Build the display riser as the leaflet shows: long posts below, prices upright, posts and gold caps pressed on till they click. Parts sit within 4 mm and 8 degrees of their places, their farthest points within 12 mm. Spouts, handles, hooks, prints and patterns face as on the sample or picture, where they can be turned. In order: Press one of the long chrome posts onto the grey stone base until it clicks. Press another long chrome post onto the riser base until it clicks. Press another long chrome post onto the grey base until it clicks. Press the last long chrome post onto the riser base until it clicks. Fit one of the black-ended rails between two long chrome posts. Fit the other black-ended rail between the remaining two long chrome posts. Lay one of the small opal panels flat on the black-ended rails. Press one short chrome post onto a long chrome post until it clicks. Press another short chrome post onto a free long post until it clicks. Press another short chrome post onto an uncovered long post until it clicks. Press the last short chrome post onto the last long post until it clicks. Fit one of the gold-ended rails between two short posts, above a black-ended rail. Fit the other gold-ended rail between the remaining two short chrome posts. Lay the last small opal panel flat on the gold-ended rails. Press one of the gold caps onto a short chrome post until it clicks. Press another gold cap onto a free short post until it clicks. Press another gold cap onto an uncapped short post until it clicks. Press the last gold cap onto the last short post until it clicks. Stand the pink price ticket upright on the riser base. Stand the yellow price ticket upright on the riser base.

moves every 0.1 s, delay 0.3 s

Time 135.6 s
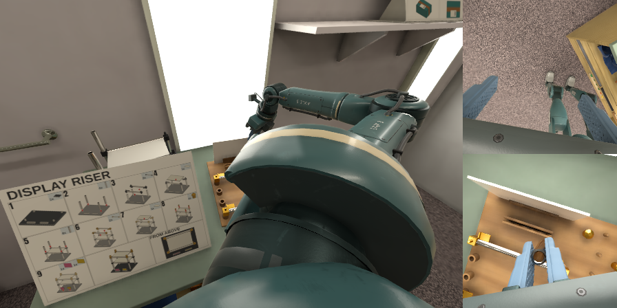C538 R517602408476594524571500571016e581543339 L380572197500600500543500590110e418527132 E436538

R439485507500505500500e457499529
R439485508500504500500
R440484508500504500500
R440484508500504500500
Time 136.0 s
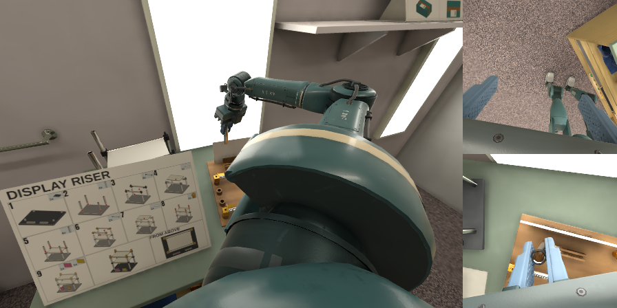C538 R487594411478594525576500565016e564542352 L380572197500600500543500590110e418527132 E436538

R439484507501504500500
R439485507501504500500
R440485508501504500500
R447489507501504501500
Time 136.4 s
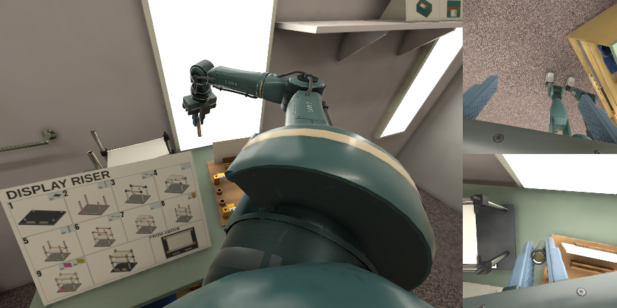C538 R463588414480594527579500561016e540541361 L380572197500600500543500590110e418527132 E436538

R457494505500503501500e453494497
R473499504500502500500e468496496
R486502502501501500500e483499498
R495503501e495499499
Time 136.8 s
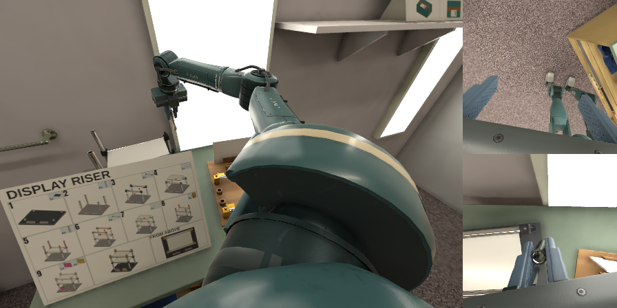C538 R440584416481594527583501556016e515539362 L380572197500600500543500590110e418527132 E436538

Re499499500
hold
hold
R495502502
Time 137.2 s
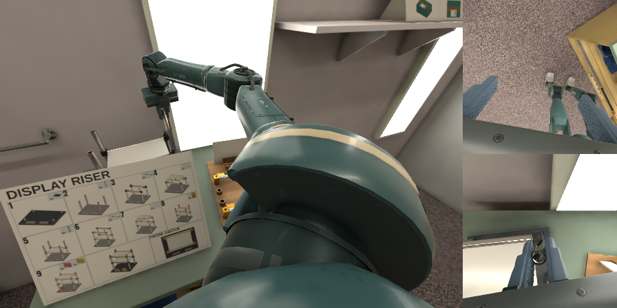C538 R436584417481594528583500555016e510538361 L380572197500600500543500590110e418527132 E436538

R490504503
R490507503
R495510502
R499512501
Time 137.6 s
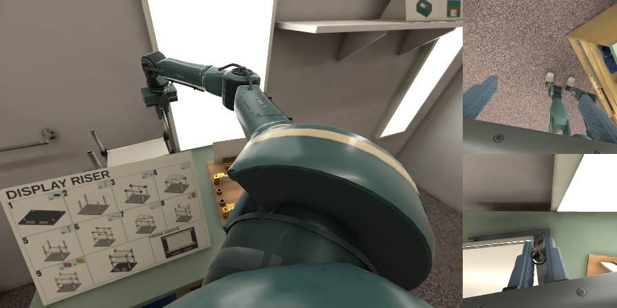C538 R434585418481594528583500555016e508538361 L380572197500600500543500590110e418527132 E436538

R499513500
R500512499
R500510500
hold
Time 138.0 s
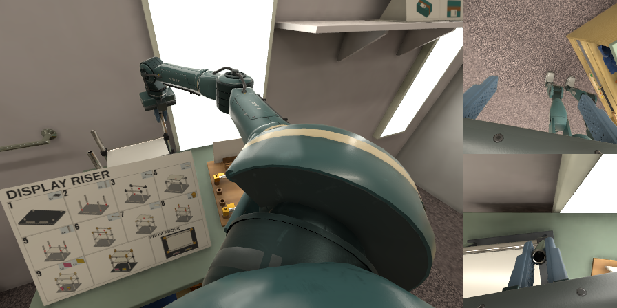C538 R433591418481594528583500555016e506540360 L380572197500600500543500590110e418527132 E436538

hold
hold
R500507500
R501511500
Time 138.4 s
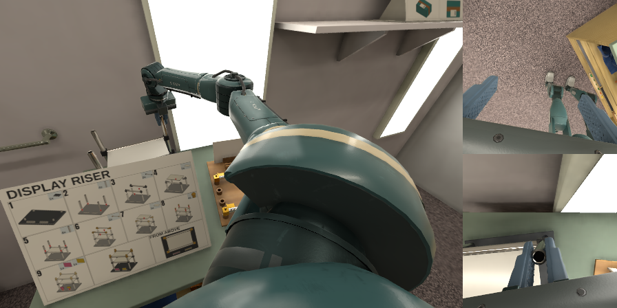C538 R433592418481594528583500555016e506541361 L380572197500600500543500590110e418527132 E436538

R501514500
R501516501
R501517501
hold
hold
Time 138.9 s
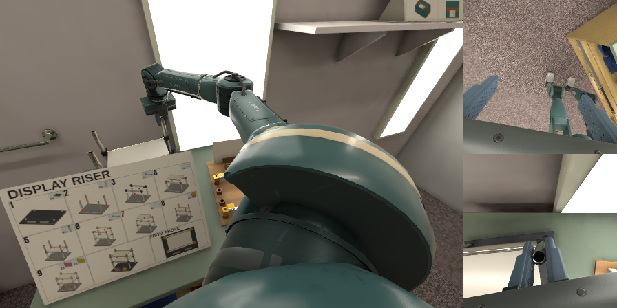C538 R432592419480593530583500555016e506542361 L380572197500600500543500590110e417527133 E436538

R500508501
R500501501
R500500501
R501499500499500500514
R501499500
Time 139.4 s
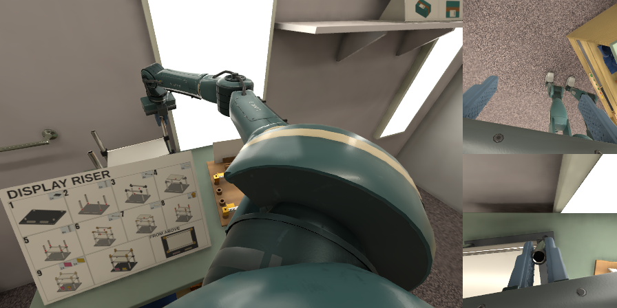C538 R433592418481594529583500555016e506541360 L380572197500600500543500590110e418527132 E436538

hold
R500500500500500500500
hold
hold
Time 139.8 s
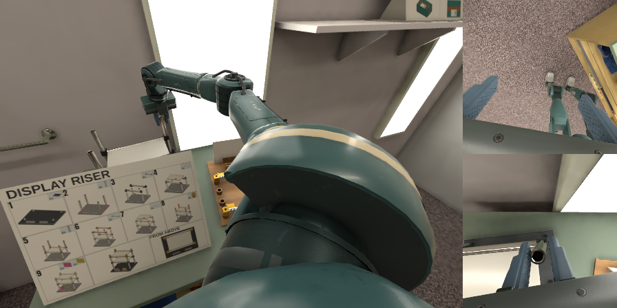C538 R433592418481594528583500555030e506541360 L380572197500600500543500590110e418527132 E436538

hold
R500494500
R500486500
R500474500
R502466500
R511467501500501500500
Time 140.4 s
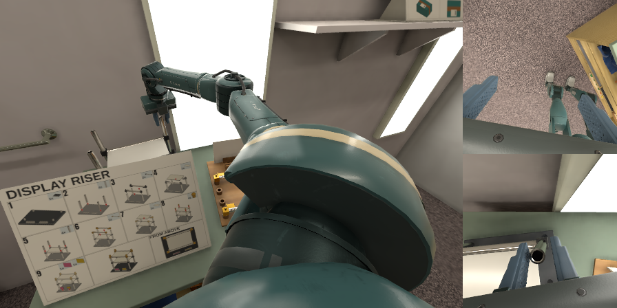C538 R433590418481594528583500555030e506540360 L380572197500600500543500590110e418527132 E436538

R523475503500503500500
R539491506500504500500
R552506507500505500500
R559514508500505500500
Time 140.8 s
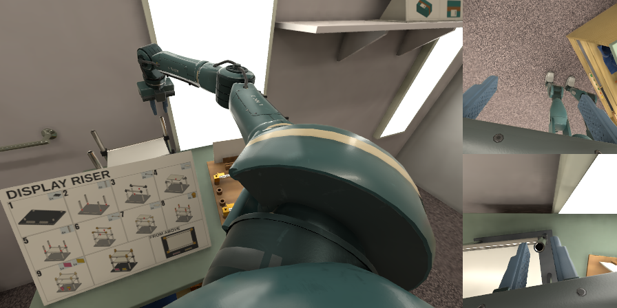C538 R436577418481594528584500554030e510535361 L380572197500600500543500590110e418527132 E436538

R561517507499505500500
R561518507499506500500
R561518508500506500500
R562518508500505499500
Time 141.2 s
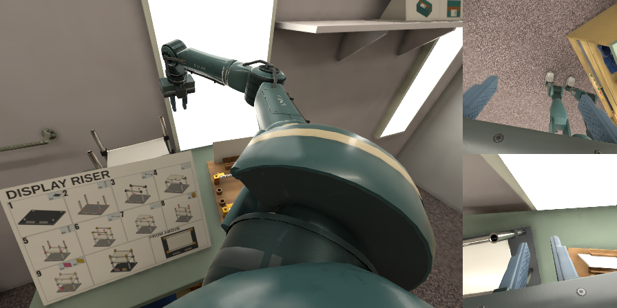C538 R462580422484594530588500547030e532539362 L380572197500600500543500590110e418527132 E436538

R562518507499505500500
R561518507499506500500
R561517508500506500500
R561517508500506500500
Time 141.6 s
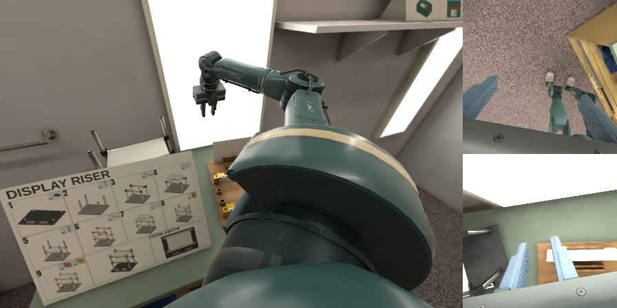C538 R486587425486594531591500540030e552542358 L380572197500600500543500590110e418527132 E436538

R562517508500506499500e528504484 Le500499500
R562517508500506499500
R561518507500506500500
R561518507500506500500
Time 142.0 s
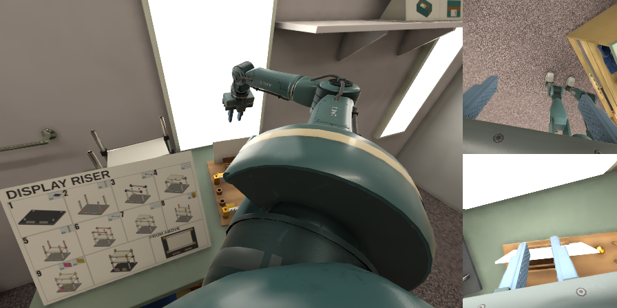C538 R513595429489594532595500532030e567542351 L380572197500600500543500590110e418527132 E436538

R561517508500505500500
R561517508500505500500e509505492
R559518507500506500500e506507495
R550520506500505500500e501506499
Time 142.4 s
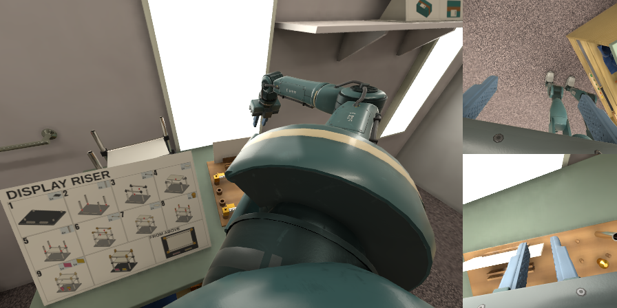C538 R540603432492594533597500523030e574543345 L380572197500600500543500590110e418527132 E436538

R539520505500504499500e497506502
R522517503
R509513501
hold
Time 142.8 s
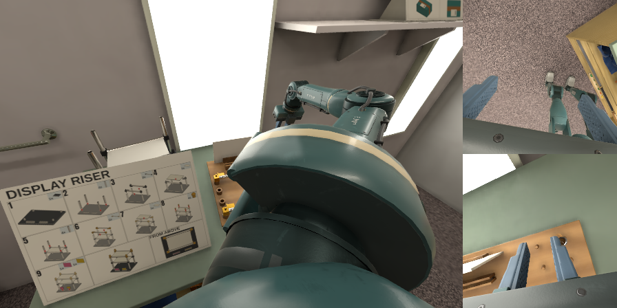C538 R566612436494594533599501515030e575546344 L380572197500600500543500590110e418527132 E436538

R500501500
hold
hold
R500507500
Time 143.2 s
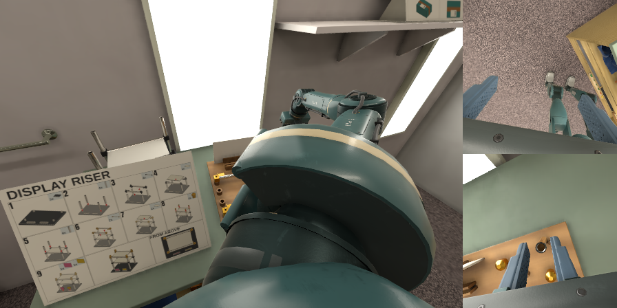C538 R568616436495594533599500515030e574547345 L380572197500600500543500590110e418527132 E436538

R499514500
R499521500
R499526500
R500523500
R500515500
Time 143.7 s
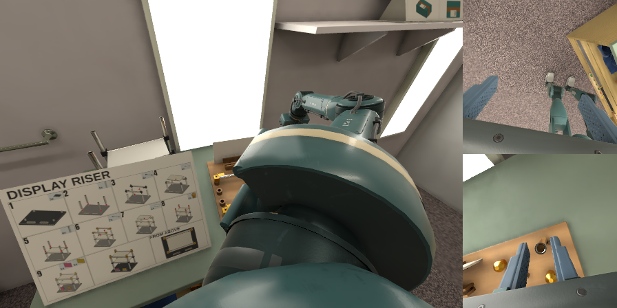C538 R568621436495594533599500515030e573548346 L380572197500600500543500590110e418527132 E436538

R501507500
hold
hold
R500499500500500500470
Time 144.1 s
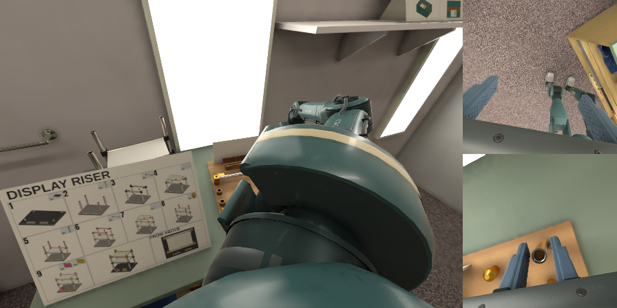C538 R568629436495594533599500515030e570550348 L380572197500600500543500590110e418527132 E436538

hold
hold
hold
hold
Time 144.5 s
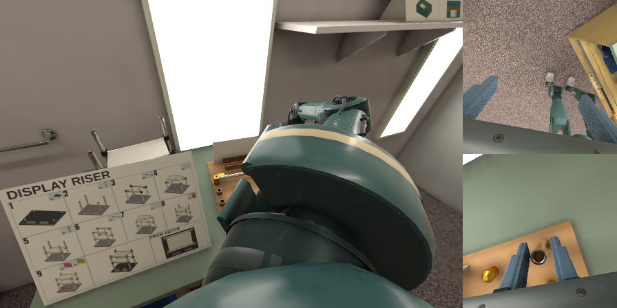C538 R568628436495594533599500515021e570550348 L380572197500600500543500590110e418527132 E436538

hold
R500497500
R499491500
R496483498
R492477496500499500500
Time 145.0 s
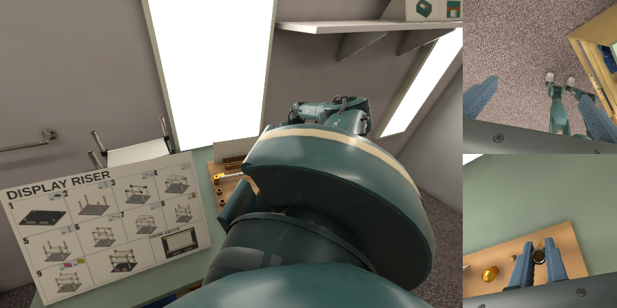C538 R568628436495594533599500515015e570550347 L380572197500600500543500590110e418527132 E436538

R481475492500497500500e514495490
R468476488500494500500
R457479483500492500500
R449481479500491501500
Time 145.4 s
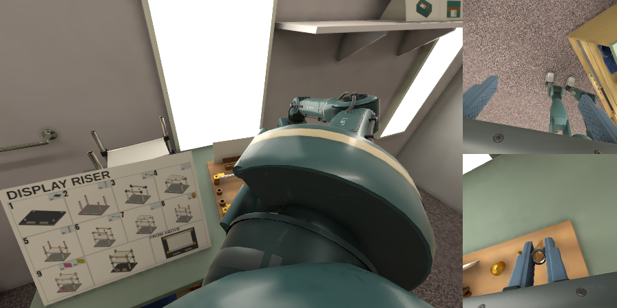C538 R565620435495594533599500516015e575547344 L380572197500600500543500590110e418527132 E436538

R446482478500491501500
R445483477500491500500e501498499
R445484477499490500500e497501503
R444483478499490501500e494500506
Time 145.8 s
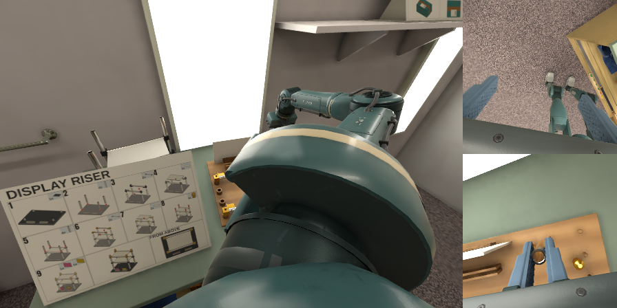C538 R546611427491594533596500528015e579543341 L380572197500600500543500590110e418527132 E436538

R444483478500490501500e491498509
R445483477500490500500e488499511
R446483477499491500500
R446482478499491500500
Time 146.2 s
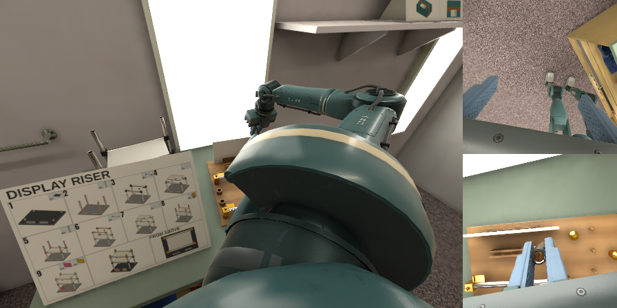C538 R518602415485594531590500543015e577543343 L380572197500600500543500590110e418527132 E436538

R445483477500490500500
R445483477500490500500
R446482477500490500500
R446482478500491501500
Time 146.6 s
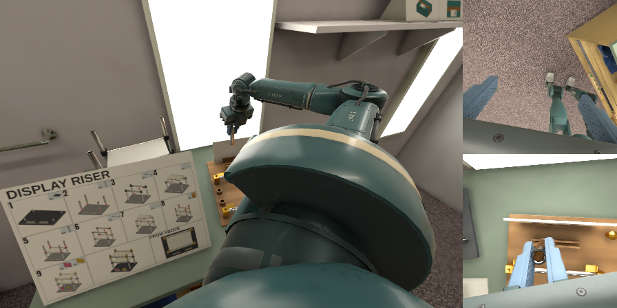C538 R498595407482594528584500554015e568542349 L380572197500600500543500590110e418527132 E436538

R446483478500491501500
R447484478500491500500
R454488481500492500500
R463494485500493500500
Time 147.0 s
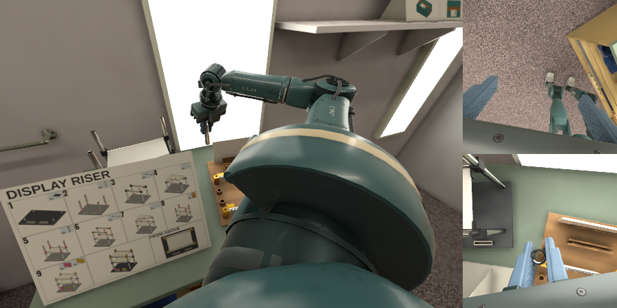C538 R474588396478594526575500566015e554542357 L380572197500600500543500590110e418527132 E436538

R477499490
R489502495500498500500
R496502499
hold
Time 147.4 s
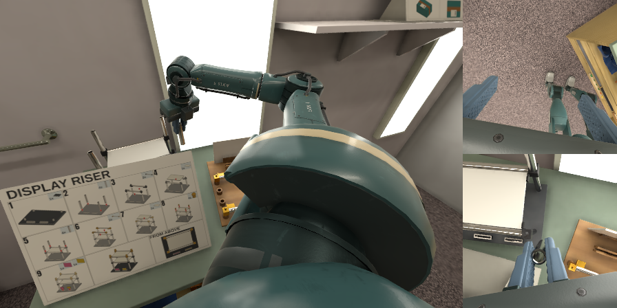C538 R455583388475594523567500574015e542541361 L380572197500600500543500590110e418527132 E436538

hold
hold
R496501500e496497500
R491503500e492497501
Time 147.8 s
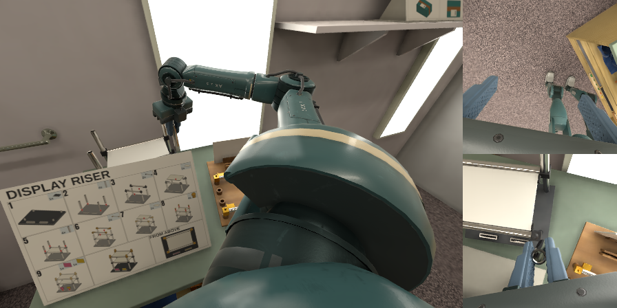C538 R453584388475594523567500575015e541541361 L380572197500600500543500590110e418527132 E436538

R488505500e490499501
R489507500e491500501
R494509500
R498510500
R500511500
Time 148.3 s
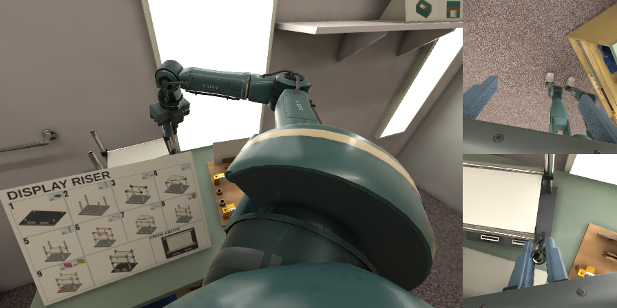C538 R450586388475594523567500575015e537541362 L380572196500600500543500590110e418527132 E436538

R500511500
R500510500
R501507500
R501504500
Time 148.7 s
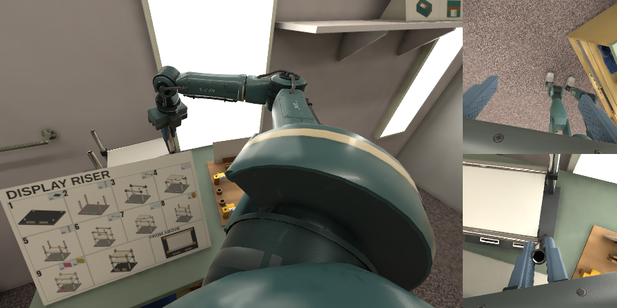C538 R448590388475594523567500574015e536541362 L380572197500600500543500590110e418527132 E436538

hold
hold
R500508500
R500511500
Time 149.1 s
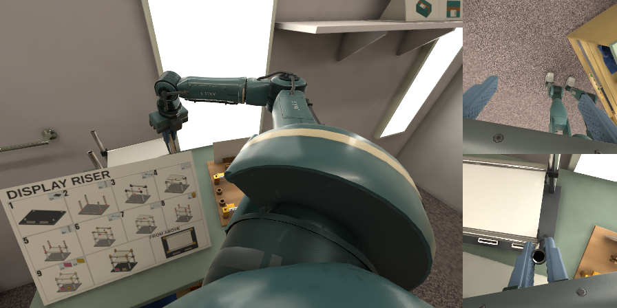C538 R448592388475594523567500575015e537542362 L380572197500600500543500590110e418527132 E436538

R500514500
R501516500
R501517501
hold
hold
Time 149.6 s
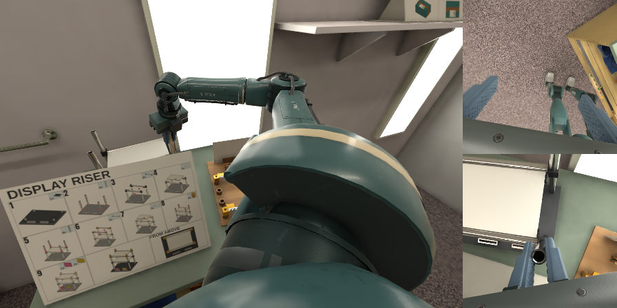C538 R448592388475594524567499574015e536542363 L380572197500600500543500590110e417527133 E436538

R500509501
R500502501
R500500501
R500500500499500500514
